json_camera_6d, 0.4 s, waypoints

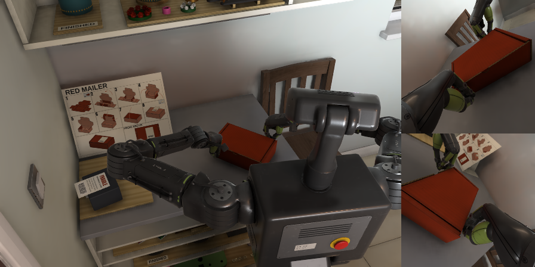R 298 19 1405, -4 72 70, -88 -36 32, 0, tips 15 42 123, 24 50 125, 5 50 125, -10 40 61, -21 40 55. L 61 83 1344, 8 69 72, -47 66 -58, 0, tips 14 -39 124, 24 -47 125, 6 -48 124, -10 -41 60, -21 -40 55. Base. Camera 1794, -3 -75 -66
{"right": {"position": [0.298, 0.019, 1.405], "rotation": [-0.480, 0.599, -0.641, -0.876, -0.358, 0.323], "gripper": 0.000, "thumb": [0.015, 0.042, 0.123], "index": [0.024, 0.050, 0.125], "middle": [0.005, 0.050, 0.125], "ring": [-0.010, 0.040, 0.061], "little": [-0.021, 0.040, 0.055]}, "left": {"position": [0.061, 0.083, 1.344], "rotation": [0.877, 0.297, -0.377, -0.474, 0.659, -0.584], "gripper": 0.000, "thumb": [0.014, -0.039, 0.124], "index": [0.024, -0.047, 0.125], "middle": [0.006, -0.048, 0.124], "ring": [-0.010, -0.041, 0.060], "little": [-0.021, -0.040, 0.055]}, "base": [0.000, 0.000, 0.000]}

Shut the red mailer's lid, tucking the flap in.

{"right": {"position": [0.307, 0.049, 1.371], "rotation": [-0.479, 0.598, -0.643, -0.877, -0.355, 0.323], "gripper": 0.000, "thumb": [0.015, 0.044, 0.122], "index": [0.024, 0.049, 0.125], "middle": [0.006, 0.050, 0.124], "ring": [-0.010, 0.041, 0.060], "little": [-0.021, 0.041, 0.054]}, "left": {"position": [0.053, 0.054, 1.379], "rotation": [0.877, 0.298, -0.376, -0.474, 0.660, -0.583], "gripper": 0.001, "thumb": [0.014, -0.043, 0.123], "index": [0.023, -0.049, 0.125], "middle": [0.006, -0.048, 0.125], "ring": [-0.010, -0.041, 0.060], "little": [-0.021, -0.040, 0.055]}, "base": [0.000, 0.000, 0.000]}
